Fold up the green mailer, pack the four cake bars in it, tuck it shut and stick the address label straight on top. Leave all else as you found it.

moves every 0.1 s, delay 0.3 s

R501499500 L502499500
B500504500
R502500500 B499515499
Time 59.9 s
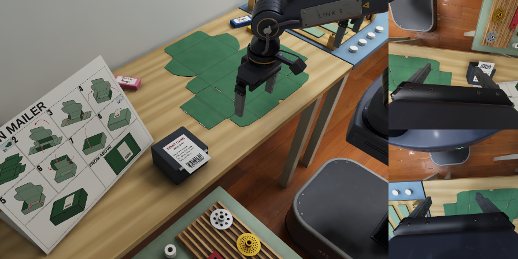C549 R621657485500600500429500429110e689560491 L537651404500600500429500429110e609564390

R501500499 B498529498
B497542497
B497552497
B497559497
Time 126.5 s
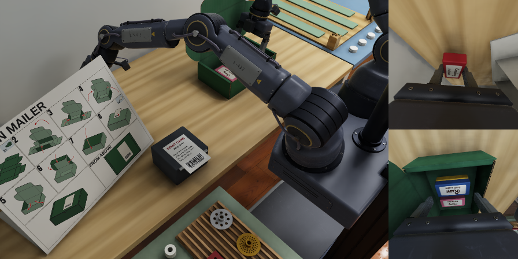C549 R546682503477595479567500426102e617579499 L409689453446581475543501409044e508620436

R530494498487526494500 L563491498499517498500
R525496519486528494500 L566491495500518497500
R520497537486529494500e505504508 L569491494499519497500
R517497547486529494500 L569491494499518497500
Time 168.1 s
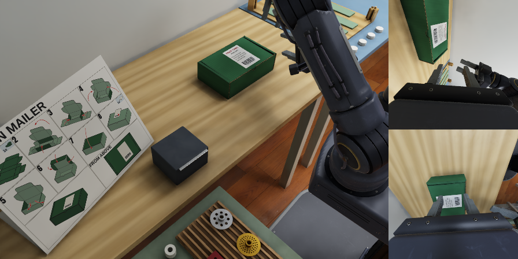C549 R565660512485598490567503426050e631573473 L570658480457530585479405523050e551581404

hold
hold
hold
hold
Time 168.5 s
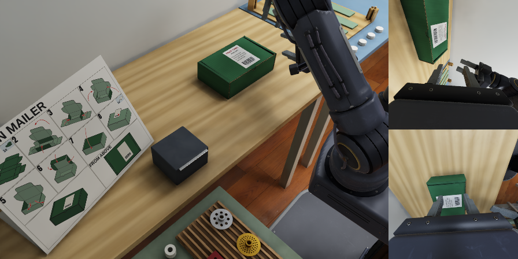C549 R565660512485598490567503426050e631573473 L570658480457530585479405523050e551581404

hold
hold
hold
hold
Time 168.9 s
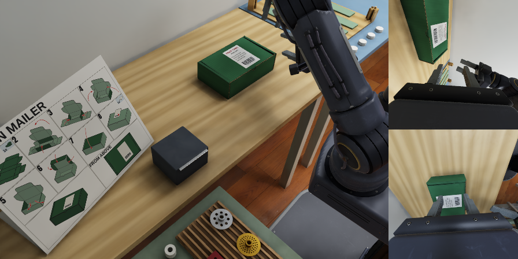C549 R565660512485598490567503426050e631573473 L570658480457530585479405523050e551581404

done
